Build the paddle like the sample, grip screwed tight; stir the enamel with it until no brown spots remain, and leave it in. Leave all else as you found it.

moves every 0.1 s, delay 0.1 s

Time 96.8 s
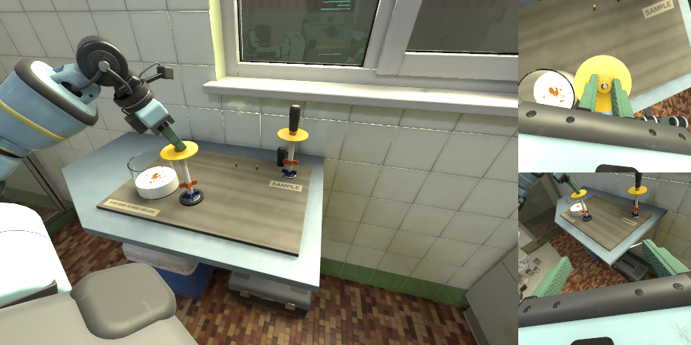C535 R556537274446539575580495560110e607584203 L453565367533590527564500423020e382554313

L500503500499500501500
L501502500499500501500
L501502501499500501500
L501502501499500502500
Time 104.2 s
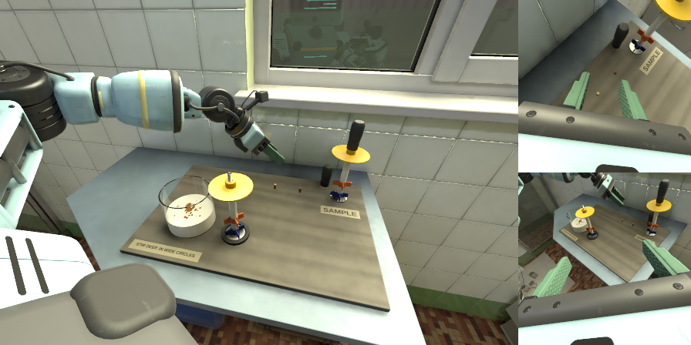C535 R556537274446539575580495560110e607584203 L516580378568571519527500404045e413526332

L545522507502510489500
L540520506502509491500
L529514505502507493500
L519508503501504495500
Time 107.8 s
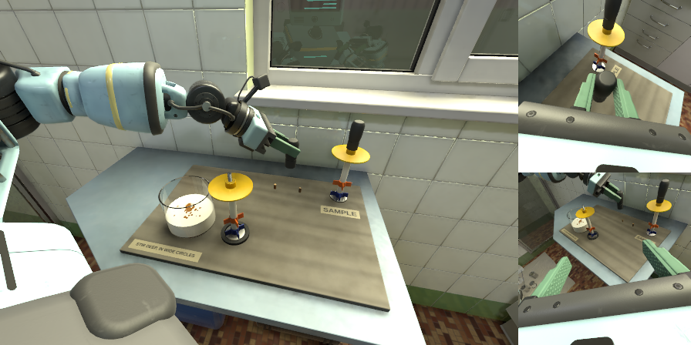C535 R556537274446539575580495560110e607584203 L518560356582555515519500402028e397526323

L463482469500496501500
L464483469500496501500
L466484472500497500500
L470485476500498500500
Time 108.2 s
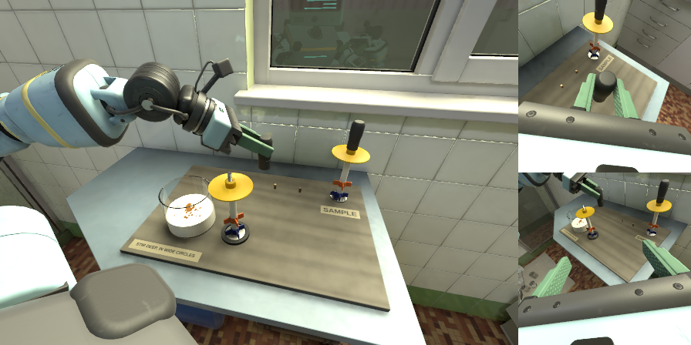C535 R556537274446539575580495560110e607584203 L502552342581555521525500403028e384545316

L478488483499498501500
L486492489
L493497495
hold
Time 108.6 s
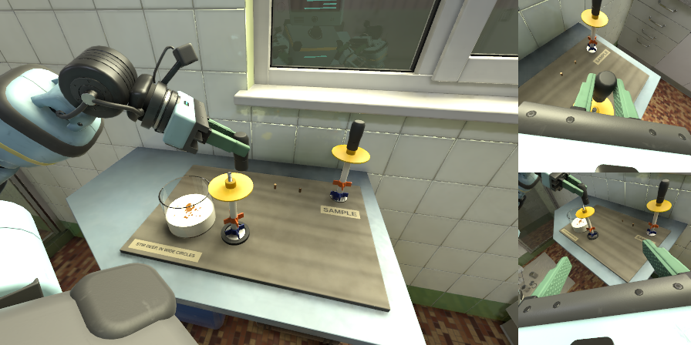C535 R556537274446539575580495560110e607584203 L494548336580556522527500404028e383553314

hold
hold
L499500500
L497500500
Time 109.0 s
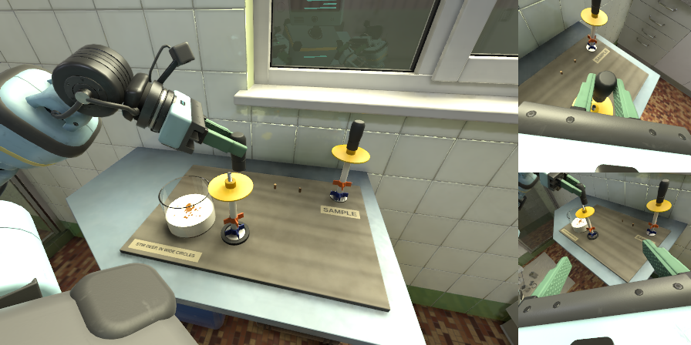C535 R556537274446539575580495560110e607584203 L494548336580556522527500404028e382553314

L495501500
L494501500
L494502500
L495501500
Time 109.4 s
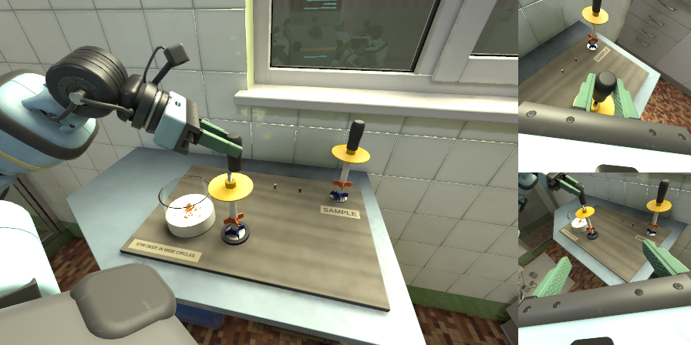C535 R556537274446539575580495560110e607584203 L491548335580556522527500404028e382556313

L495502500
L495502500
L496503500
L497504500
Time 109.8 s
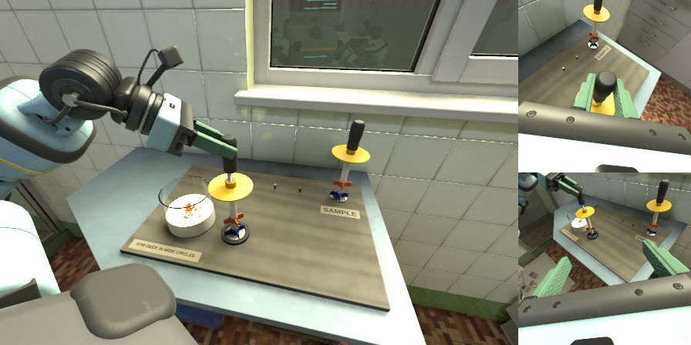C535 R556537274446539575580495560110e607584203 L489549335580556522527500404028e382560312

L498505500
L499505500
L500505500
L500506500
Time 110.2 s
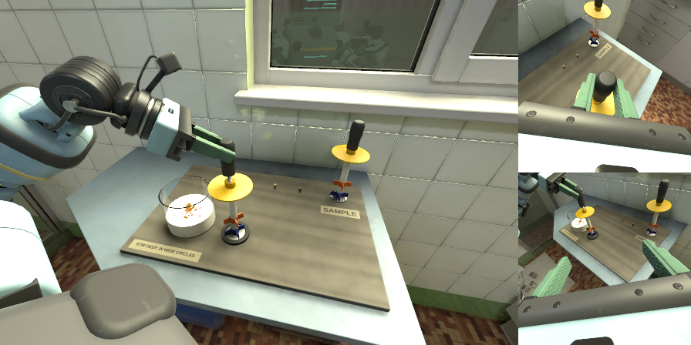C535 R556537274446539575580495560110e607584203 L489551335580556522527500404028e382562311

L500506500e498501497
L500505500
L500505500
L500505501
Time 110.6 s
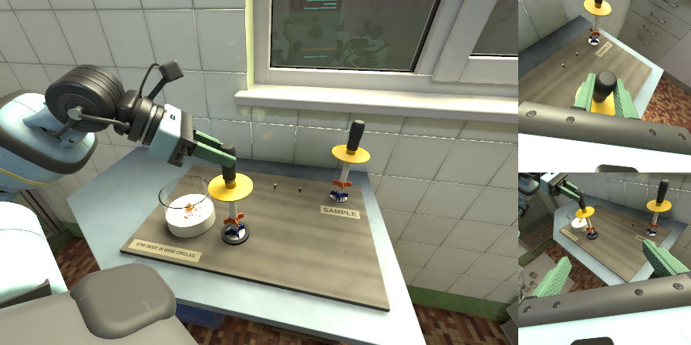C535 R556537274446539575580495560110e607584203 L489554335580556522527500404028e381563310

L500504501
L500500500
hold
hold
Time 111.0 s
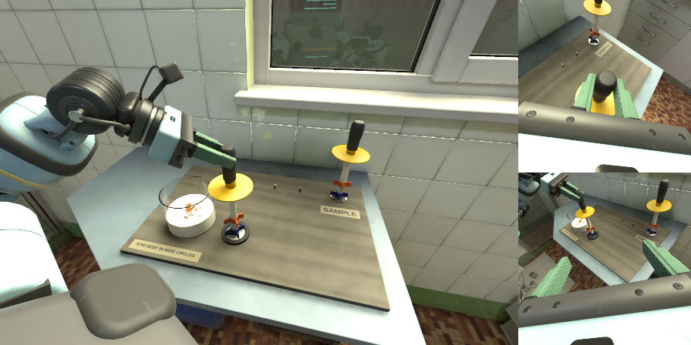C535 R556537274446539575580495560110e607584203 L489554335580556522527499404028e381564309

hold
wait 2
L500500501501500500517
hold
hold
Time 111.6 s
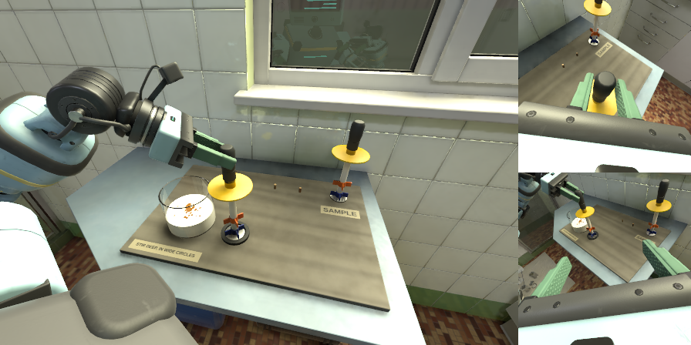C535 R556537274446539575580495560110e607584203 L489554336580555522527500404041e381564309

hold
L498497499
L495490498
L491482497500500501500
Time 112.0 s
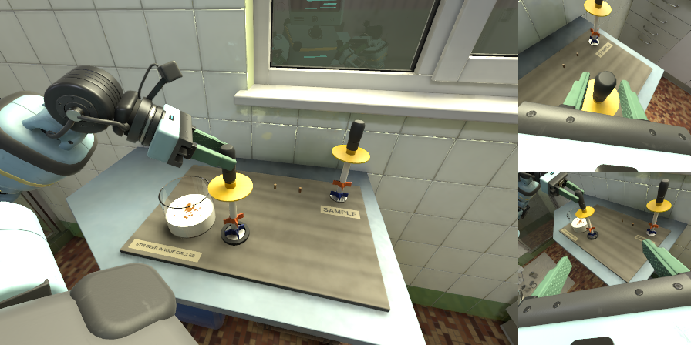C535 R556537274446539575580495560110e607584203 L488552335580555522527500404045e381564310

L487477496
L488479496499500503507
L492486497498500506500
L496492498497500510500
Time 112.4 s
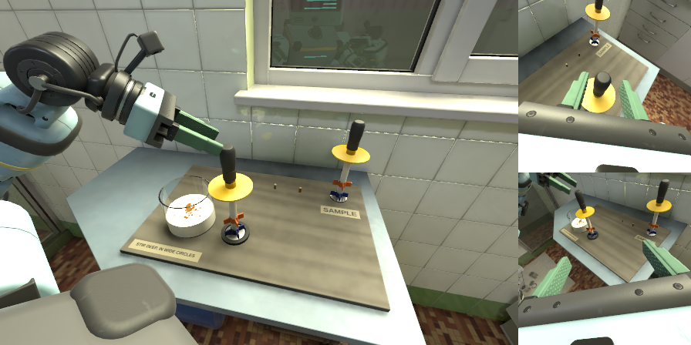C535 R556537274446539575580495560110e607584203 L483544334577560522527500404052e382559312

L498495498496500514500
L498496498495500517500
L499497498495500518500
L500497498495500519500
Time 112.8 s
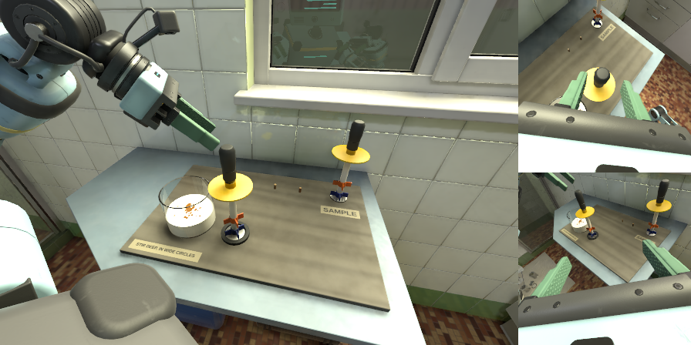C535 R556537274446539575580495560110e607584203 L482542333563575518527500404052e383545315

L501498499495500519500
L502499500495499518500
L503501500495499518500
L505502500495500518500
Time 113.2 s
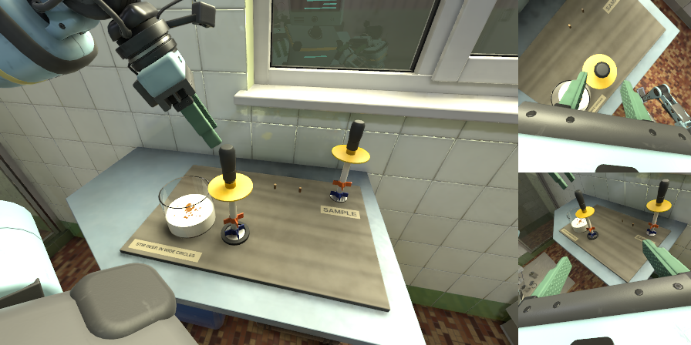C535 R556537274446539575580495560110e607584203 L483541333536593511528500404052e392519317

L506503501494500519500
L507504502494500518500
L507506502495500516500e532475505
L505506501497500513500e527483505
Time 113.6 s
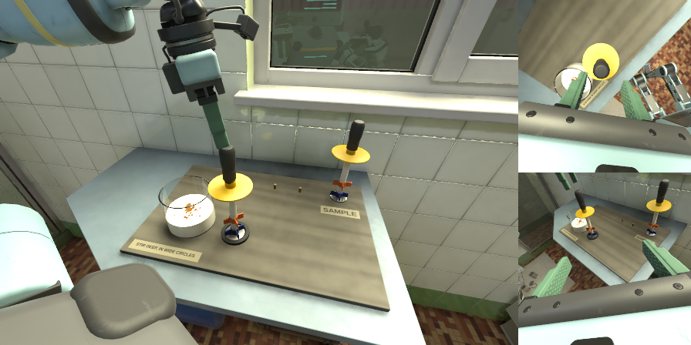C535 R556537274446539575580495560110e607584203 L485543334513599503528500404052e402507318

L504504501498500510500
L502502501499500505500
L501502500499500502500
hold
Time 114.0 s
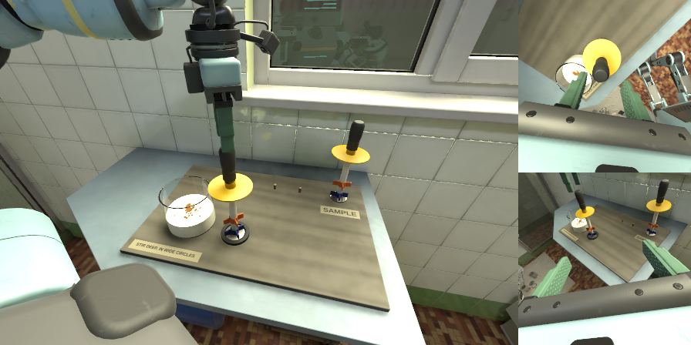C535 R556537274446539575580495560110e607584203 L486544334500600500528500404052e411501320

L500500500
hold
L499504502
L498511504
L498518504
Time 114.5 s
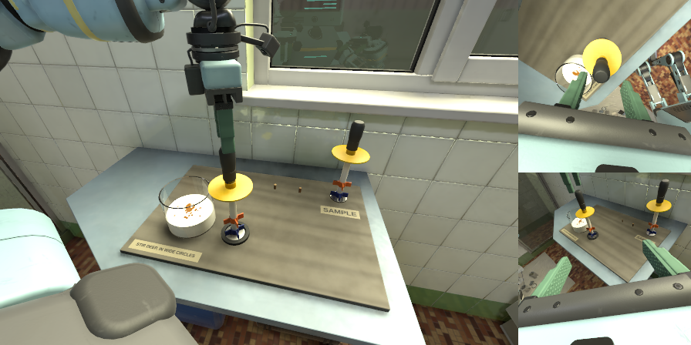C535 R556537274446539575580495560110e607584203 L486546335500600500528500404052e411502320

L499524503
L500525501
L500522501
L500514500
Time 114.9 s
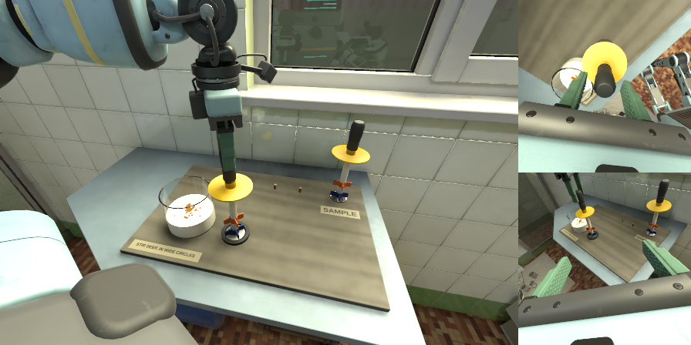C535 R556537274446539575580495560110e607584203 L486557335500600500528500404052e410506322

L500506500
hold
hold
L500500500500500500473
hold
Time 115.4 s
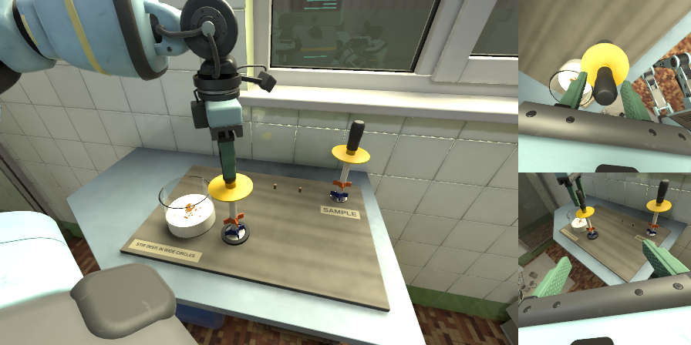C535 R556537274446539575580495560110e607584203 L486558335500600500528500404052e410506322

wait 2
L500499500500500500494
hold
L500500500500501500500
L500502500500508500500
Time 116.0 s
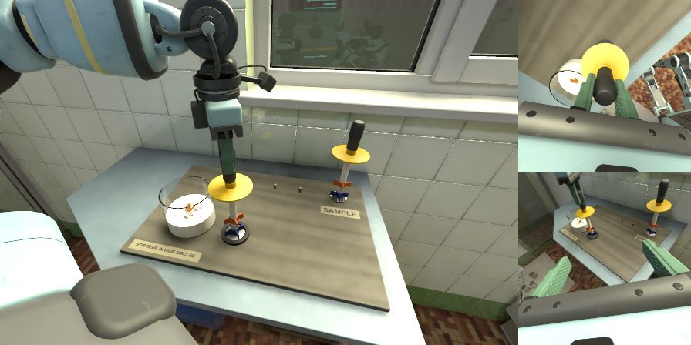C535 R556537274446539575580495560110e607584203 L486558335500600500527500404029e410506322

L500504500501517500500
L500505500501531500500
L500505501500543500500e499511506
L500505501500548500500e499512506
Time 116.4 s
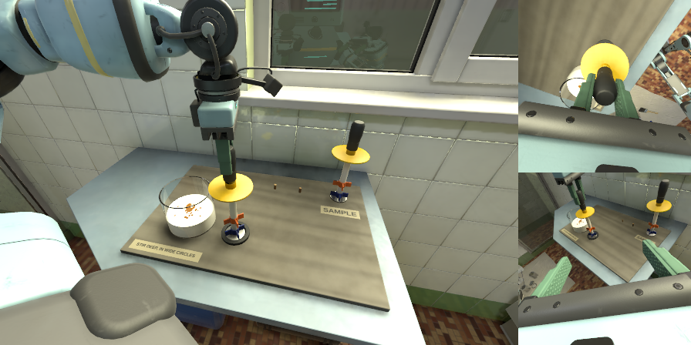C535 R556537274446539575580495560110e607584203 L486559335500600500493500400029e410507323

L500505501500550500500e499510505
L500505500501550500500e499509504
L500505500501550500500
L500505500500550500500
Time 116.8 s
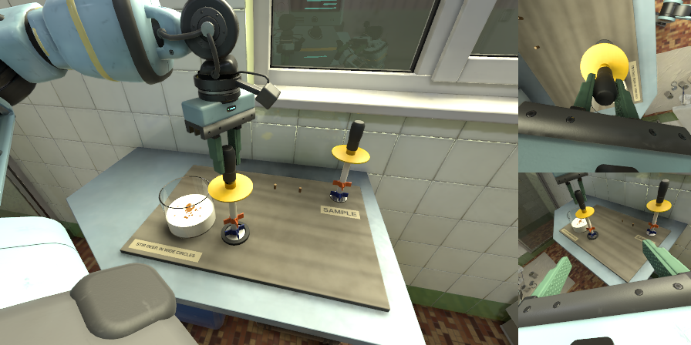C535 R556537274446539575580495560110e607584203 L486558335500600500422500438029e410511325

L500505501500550500500
L499505500500550500500
L499505500500550499500
L500505500500550500500e499509504
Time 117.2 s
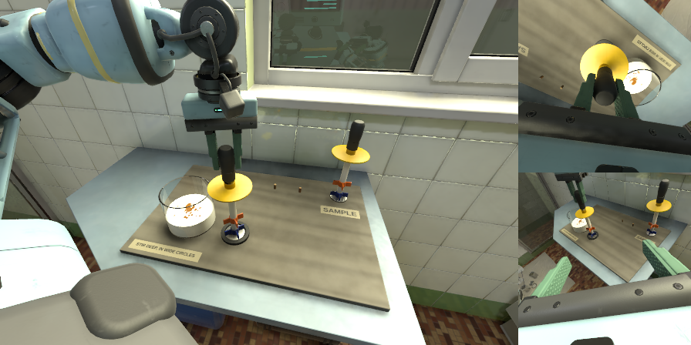C535 R556537274446539575580495560110e607584203 L486558336500600500400500498029e410513326

L500506500500550500500e500511505
L500506500500550500500
L500505500500550500500
L499506500500550500500
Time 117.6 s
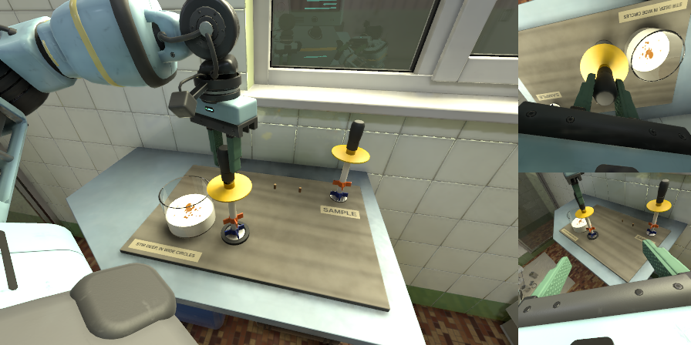C535 R556537274446539575580495560110e607584203 L486558336500600501431499573029e410516327

L499506500500547500500
L499506500500529500500
hold
L500506501499502500500
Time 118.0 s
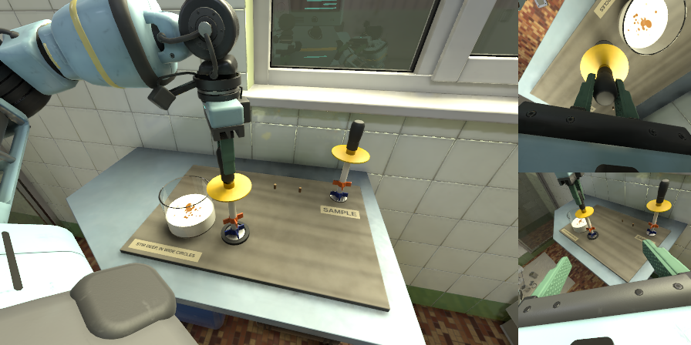C535 R556537274446539575580495560110e607584203 L486558336500600501469499595029e410516328

hold
hold
L500500501500500500500
hold
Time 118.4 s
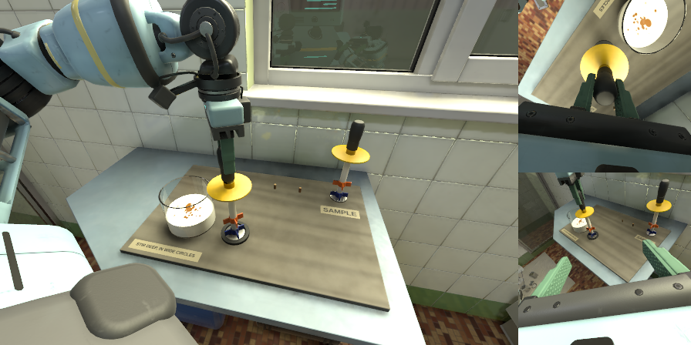C535 R556537274446539575580495560110e607584203 L486558336500600500469500595029e410516328

hold
hold
L500500500500500500510
hold
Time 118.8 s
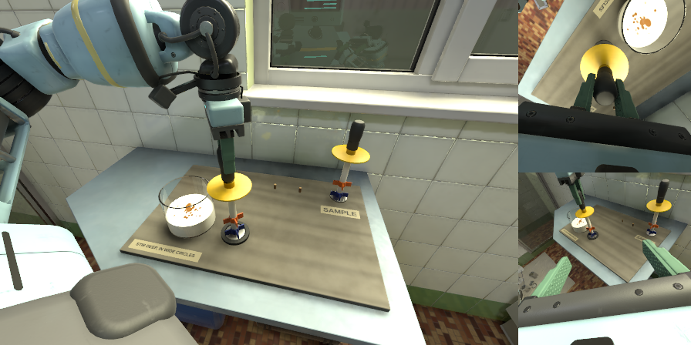C535 R556537274446539575580495560110e607584203 L486558336500600500469500595030e410516328

hold
hold
hold
L500500499500494500500
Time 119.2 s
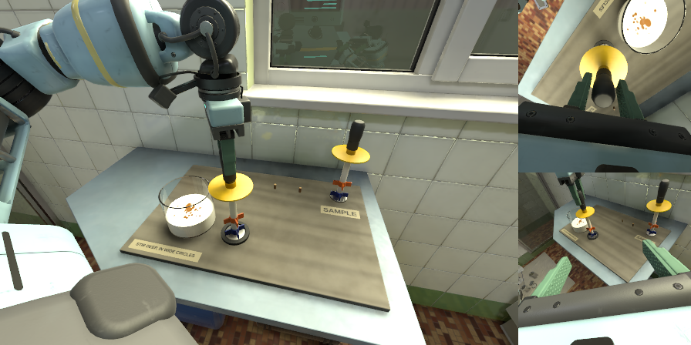C535 R556537274446539575580495560110e607584203 L486558336500600500469500595039e410516328

L499499499500485500500
L499499499500470500500
L500499499499456500500
L500499500499449500500
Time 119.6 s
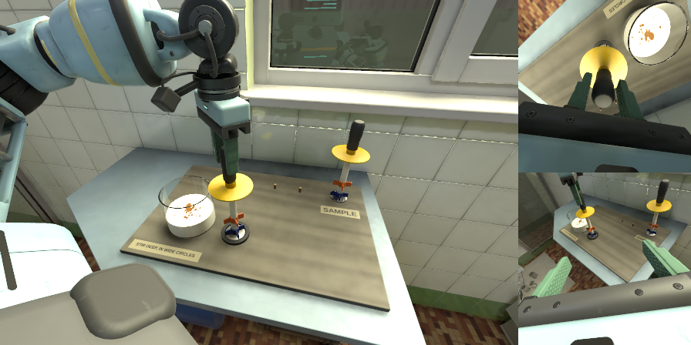C535 R556537274446539575580495560110e607584203 L486558335500600500433500574039e410514327

L500500501500447500500e499497498
L500500500500447500500
L500500500499447500500
L500500500499446500500
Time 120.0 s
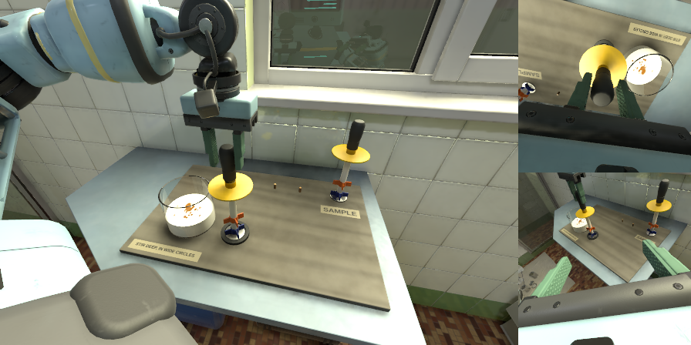C535 R556537274446539575580495560110e607583203 L486558335500600500401500513039e410513326

L500500500500446500500e499496498
L500500500500447500500
L500501500500447500500
L500500500500446500500
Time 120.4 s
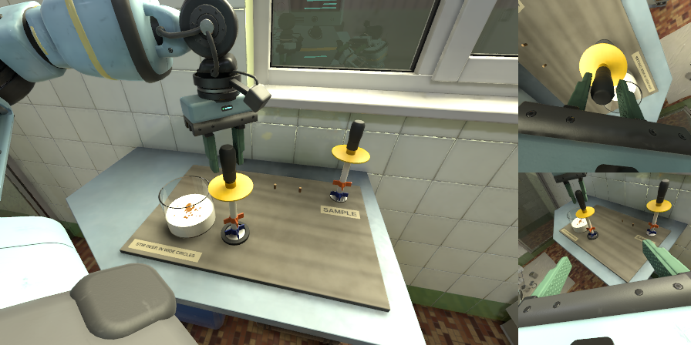C535 R556537274446539575580495560110e607584203 L486558335500600500422500438039e410511325

L501500500500446500500
L500500500499447499500e500495497
L500500500499447499500
L500500500500447500500
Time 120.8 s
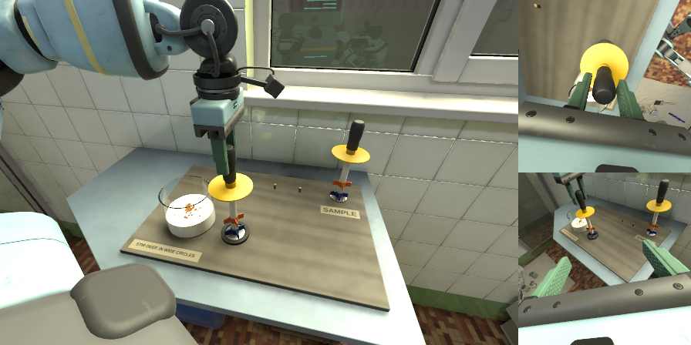C535 R556537274446539575580495560110e607584203 L486558335500600500501500400039e410507322

L500499500500447500500
L500500499499446500500e501492495
L500500500499446500500
L501500501500447500500
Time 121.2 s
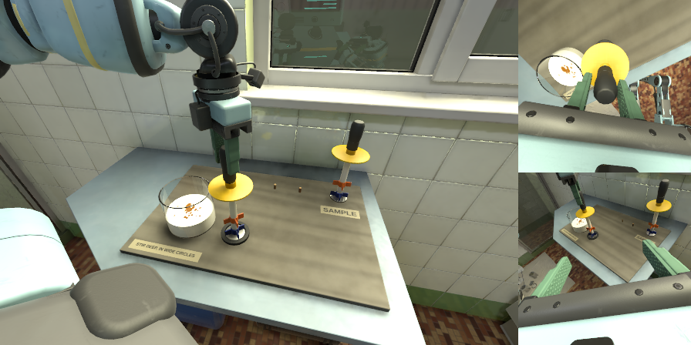C535 R556537274446539575580495560110e607584203 L486558335500600500573500432039e410502320

L500500500500447500500e502489493
L500500499500446500500
L500500500499446500500
L500500500499447500500e503488492
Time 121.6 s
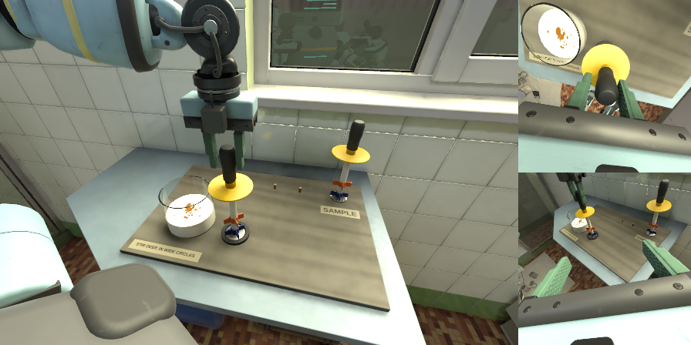C535 R556537274446539575580495560110e607584203 L486558335500600500600500496039e411498317

L500500500500447500500
L500500500500447500500
L501499500499447500500
L501499500499447500500e507484487
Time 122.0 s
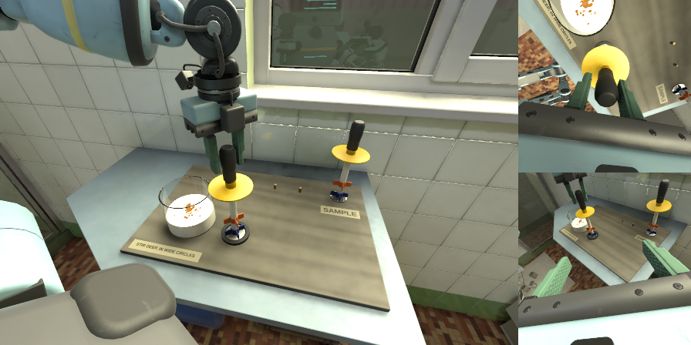C535 R556537274446539575580495560110e607584203 L486558335500600500565500576039e414490311

L500500500500448500500
L500500500500464500500
L500500500500486500500
hold
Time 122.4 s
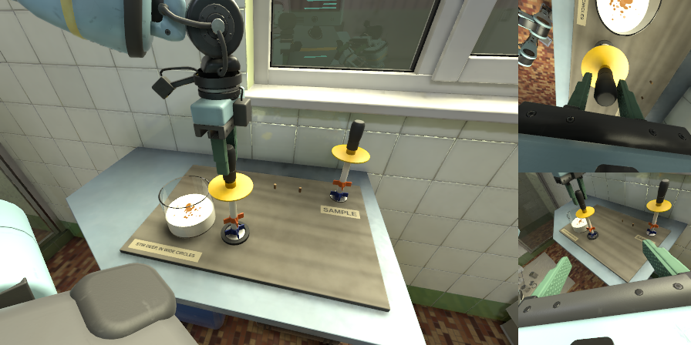C535 R556537274446539575580495560110e607584203 L486558335500600500519500598039e416485307

hold
L500500500500500500486
hold
hold
hold
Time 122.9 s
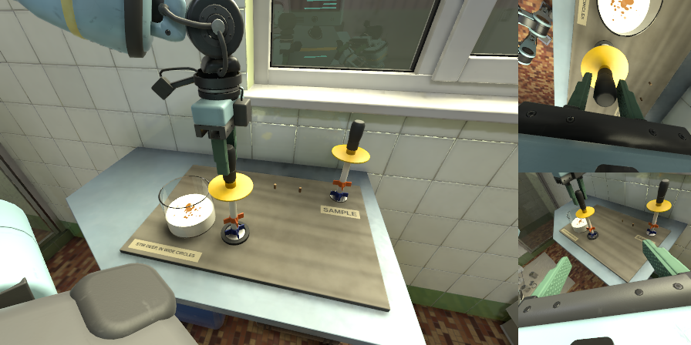C535 R556537274446539575580495560110e607584203 L486558335500600500519500598039e416485307

hold
hold
L500500500500501500500
L500502500500506500494
L500505500500514500500
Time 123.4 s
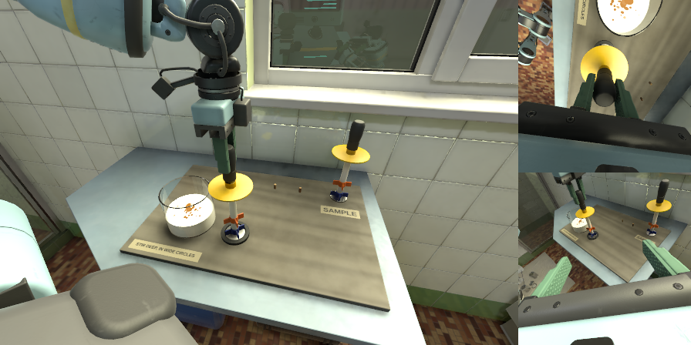C535 R556537274446539575580495560110e607584203 L486558335500600500520500598029e416485307

L500505500500529500500
L499506500500543500500
L499506500500550500500e490521516
L499506500500552500500
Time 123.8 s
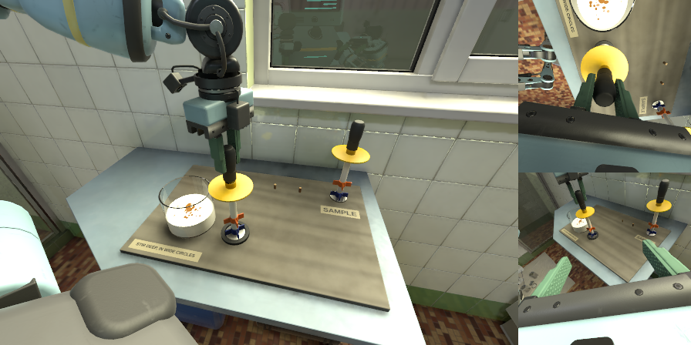C535 R556537274446539575580495560110e607584203 L486558336500600500564500577029e414489310

L499506500500552500500
L499506500500552500500
L500506500500552500500
L499506500500552500500
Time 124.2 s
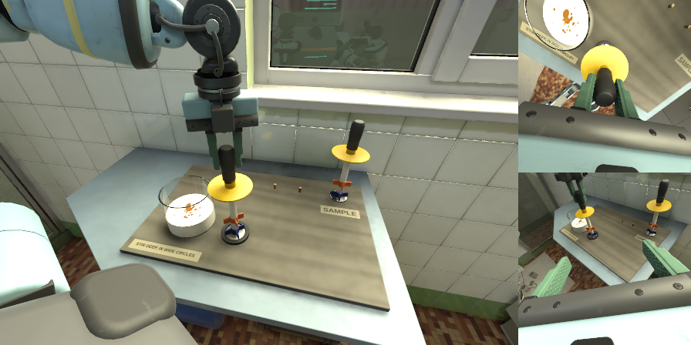C535 R556537274446539575580495560110e607584203 L486558336500600500599500510029e412496316

L499506500500552500500
L499506500500552500500e496516510
L499506500500552500500e497516510
L499506500500552500500e498513508
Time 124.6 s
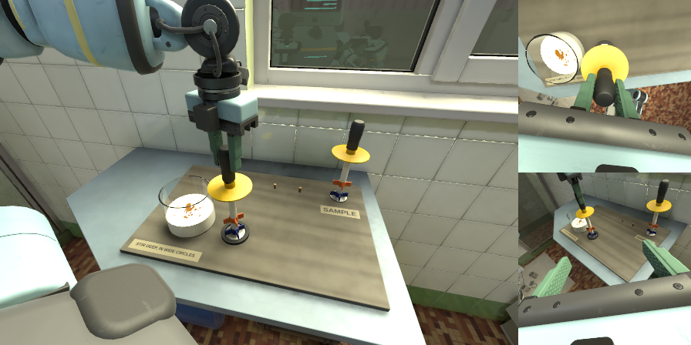C535 R556537274446539575580495560110e607584203 L486558336500600500578500438029e410501319

L499506500500552500500e498512507
L499506500500552500500e498512507
L499506500500552500500e498512506
L499506500500552500500e499510505
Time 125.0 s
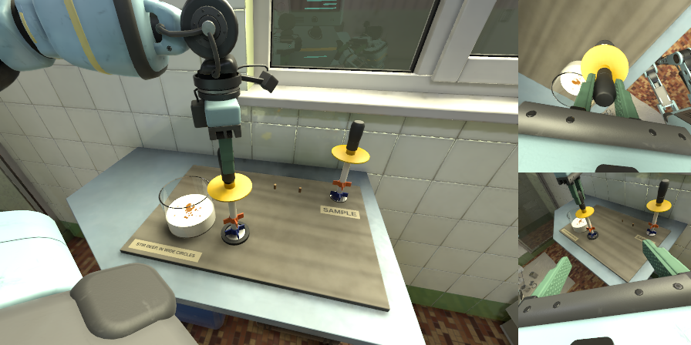C535 R556537274446539575580495560110e607584203 L486558336500600500513500401029e410506322

L499506500500552500500e499510505
L500506501500552500500e499510505
L500506501500552500500e500510505
L499506500500553500500e499510505
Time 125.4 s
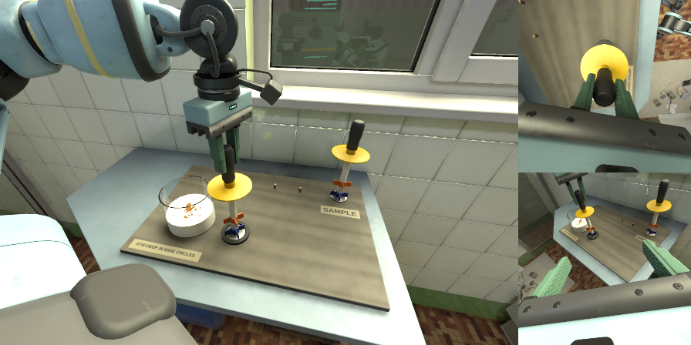C535 R556537274446539575580495560110e607584203 L486558336500600500440500420029e410509324

L499506500500553500500e498509504
L499506500500552500500e499508504
L499506501500551500500e499509504
L499506501500552500500e498508503
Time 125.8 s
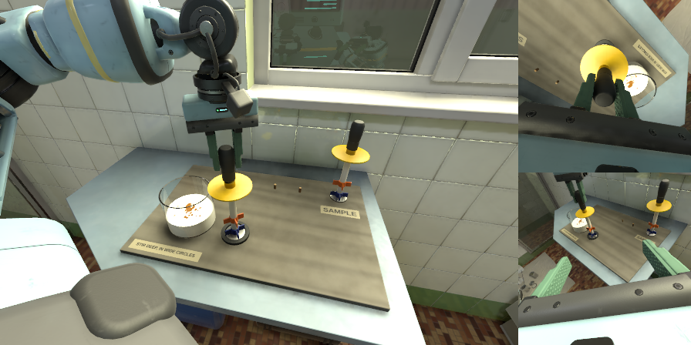C535 R556537274446539575580495560110e607584203 L486558335500600501401500486029e410512325

L500506501500552500500e500509504
L500506500500552500500
L500506500500552500500
L499506500500551500500
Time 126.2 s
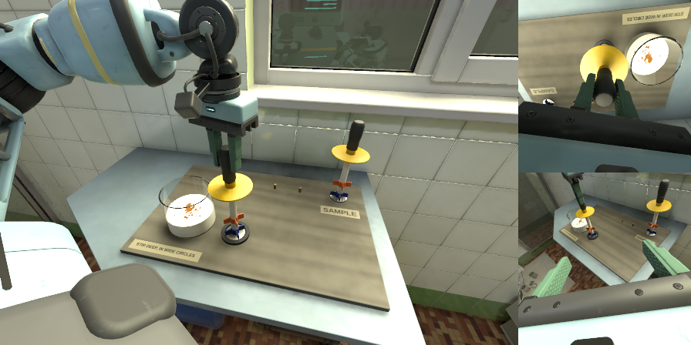C535 R556537274446539575580495560110e607584203 L486558335500600501419500559029e410514327

L499506501500535500500
hold
L500506500499503500500
hold
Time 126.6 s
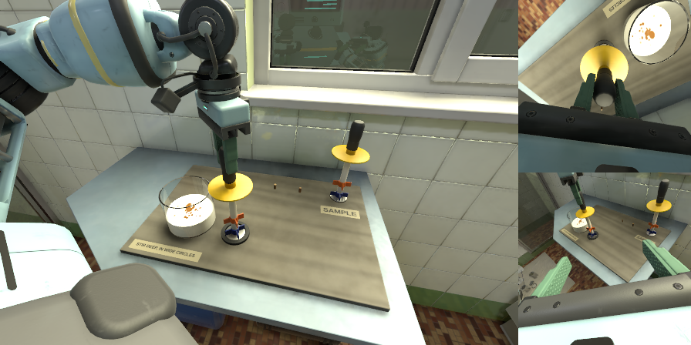C535 R556537274446539575580495560110e607584203 L486558336500600501449500586029e410515327

L500500501500500500500
hold
hold
hold
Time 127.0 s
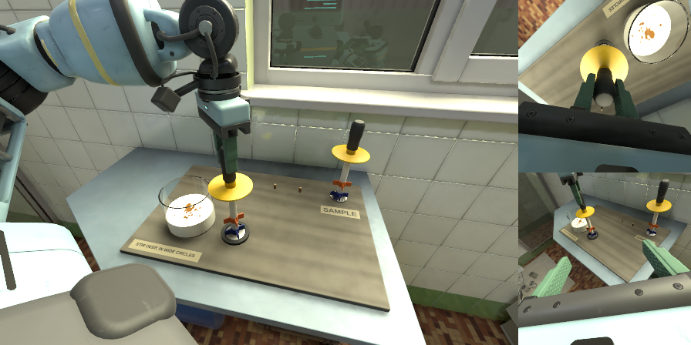C535 R556537274446539575580495560110e607584203 L486558336500600500449500586029e410515327

L500501500500500500510
hold
hold
hold
hold
